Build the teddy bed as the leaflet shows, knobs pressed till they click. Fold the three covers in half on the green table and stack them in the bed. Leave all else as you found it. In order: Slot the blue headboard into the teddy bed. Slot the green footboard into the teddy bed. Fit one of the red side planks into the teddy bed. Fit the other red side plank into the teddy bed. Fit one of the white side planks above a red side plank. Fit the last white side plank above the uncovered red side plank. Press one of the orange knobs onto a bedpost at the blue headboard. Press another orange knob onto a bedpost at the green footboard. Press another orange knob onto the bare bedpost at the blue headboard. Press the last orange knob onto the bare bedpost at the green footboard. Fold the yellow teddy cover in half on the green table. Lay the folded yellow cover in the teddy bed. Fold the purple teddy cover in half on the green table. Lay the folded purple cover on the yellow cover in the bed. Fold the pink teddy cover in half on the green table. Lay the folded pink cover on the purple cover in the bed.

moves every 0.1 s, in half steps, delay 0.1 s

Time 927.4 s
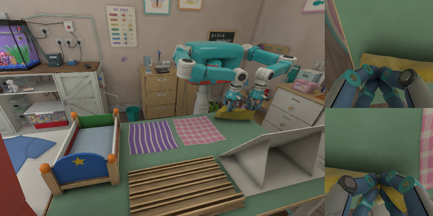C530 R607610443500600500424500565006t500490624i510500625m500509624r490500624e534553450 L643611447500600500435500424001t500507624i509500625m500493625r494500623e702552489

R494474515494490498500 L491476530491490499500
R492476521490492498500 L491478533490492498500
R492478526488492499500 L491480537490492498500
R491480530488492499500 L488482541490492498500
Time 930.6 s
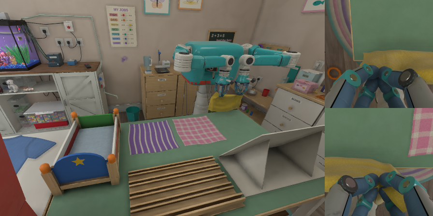C530 R600599469503599489415508552005t500490624i510500624m500509624r490500624e530545450 L635601478503599489448492415001t500508624i509500625m500493625r494500623e705546491

R493508534508500503500 L492508536507500500500
R491512533507500500500 L491512533506500502500
R491516533507500500500 L493516531506500502500
R493526531506500502500 L492526529506500502500
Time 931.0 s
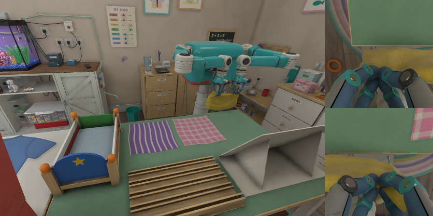C530 R598601477502600494415504552005t500490624i510500624m500509624r490500624e531547450 L633602486502600494448496415001t500507624i509500625m500493625r494500623e704548490

R495534528504500501500 L492536529506500502500
R495540521504500501500 L495540524506500502500
R495542514504500501500 L497540515504500501500
R499540502 L500540500
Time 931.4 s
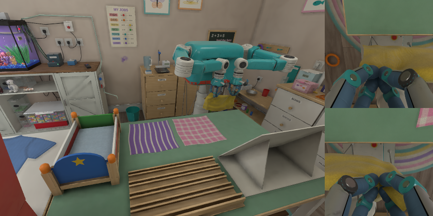C530 R596608483501600499415502552005t500490624i510500624m500509624r490500624e531553450 L632609491500600499448499415001t500507624i509500625m500493625r494500623e704554490

R502538490 L504538488
R505536479 L505536479
R506536470 L507536473
R507532469 L507532469
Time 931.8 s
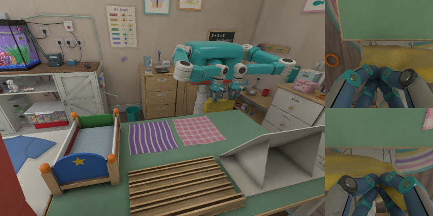C530 R597616481501600500415501552005t500490624i510500624m500509624r490500624e531558451 L632617489501600500448500415001t500507624i509500625m500493625r494500623e704559491

R507528469 L509528467
R507524469 L509524467
R507522466 L509522467
R507520466 L510518465
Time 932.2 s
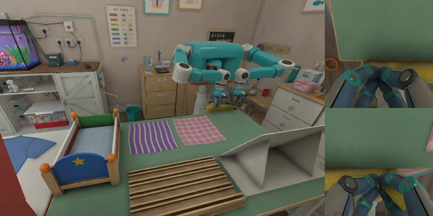C530 R599622473501600500415501552005t500490624i510500624m500509624r490500624e530561451 L634623482500600500448500415001t500507624i509500625m500493625r494500623e705561492

R508518464 L508516464
R509516463 L508516461
R509514463 L508514461
R510514461 L510514461
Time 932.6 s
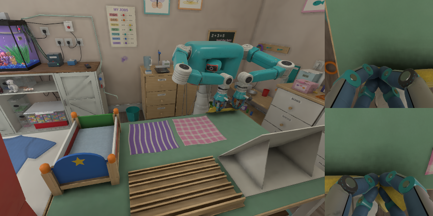C530 R601626465501600500415500552005t500490624i510500624m500509624r490500624e530562451 L636627474500600500448500415001t500507624i509500625m500493625r494500623e705563492

R510512461 L509512463
R508512461 L509512463
R508512461 L509510463
R509510463 L510510461
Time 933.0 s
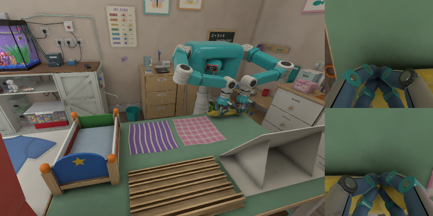C530 R603628456501600500415500552005t500490624i510500624m500509624r490500624e531563451 L638630465500600500448500415001t500507624i509500625m500493625r494500623e703563492

R509510463 L510510461
R510510461 L508508461
R509508460 L508508461
R509508463 L509508463
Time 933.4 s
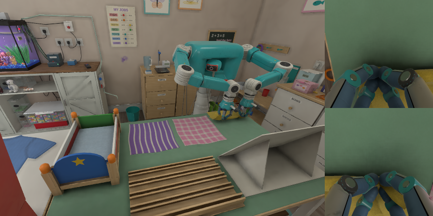C530 R605630447501600500415500552005t500490624i510500624m500509624r490500624e533563451 L640632456501600500448500415001t500507624i509500625m500493625r494500623e701564491

R509508463 L510508461
R508506464 L508506464
R507504469 L506504470
R505504479 L506504477
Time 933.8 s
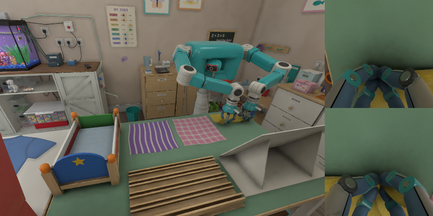C530 R607632439501600500415500552005t500490624i510500624m500509624r490500624e536564452 L642633447500600500448500415001t500507624i509500625m500493625r494500623e698564490

R505504486 L503502485
R502502494 L502502494
hold
hold
